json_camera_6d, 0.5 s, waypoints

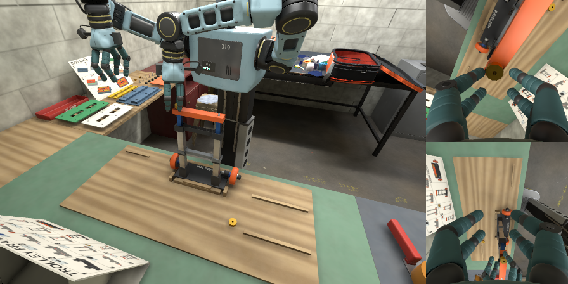R -314 -217 652, -2 80 59, 29 -56 77, 40, tips 18 -28 131, 19 28 131, -19 28 131, -19 -28 131. L -130 -126 663, -11 82 57, 20 58 -79, 35, tips 19 26 131, 19 -26 131, -19 -25 131, -19 25 131. Base. Camera 652, 3 -81 -58
{"right": {"position": [-0.314, -0.217, 0.652], "rotation": [-0.956, -0.187, 0.228, 0.294, -0.564, 0.772], "gripper": 0.040, "thumb": [0.018, -0.028, 0.131], "index": [0.019, 0.028, 0.131], "middle": [-0.019, 0.028, 0.131], "ring": [-0.019, -0.028, 0.131]}, "left": {"position": [-0.130, -0.126, 0.663], "rotation": [0.973, -0.031, 0.229, 0.205, 0.579, -0.790], "gripper": 0.035, "thumb": [0.019, 0.026, 0.131], "index": [0.019, -0.026, 0.131], "middle": [-0.019, -0.025, 0.131], "ring": [-0.019, 0.025, 0.131]}, "base": [0.000, 0.000, 0.000]}

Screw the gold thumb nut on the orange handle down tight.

{"right": {"position": [-0.314, -0.216, 0.652], "rotation": [-0.953, -0.186, 0.238, 0.302, -0.565, 0.768], "gripper": 0.040, "thumb": [0.018, -0.028, 0.131], "index": [0.019, 0.028, 0.131], "middle": [-0.019, 0.029, 0.131], "ring": [-0.019, -0.028, 0.131]}, "left": {"position": [-0.130, -0.126, 0.666], "rotation": [0.968, -0.045, 0.247, 0.227, 0.576, -0.785], "gripper": 0.036, "thumb": [0.019, 0.026, 0.131], "index": [0.019, -0.026, 0.131], "middle": [-0.019, -0.025, 0.131], "ring": [-0.019, 0.024, 0.130]}, "base": [0.000, 0.000, 0.000]}
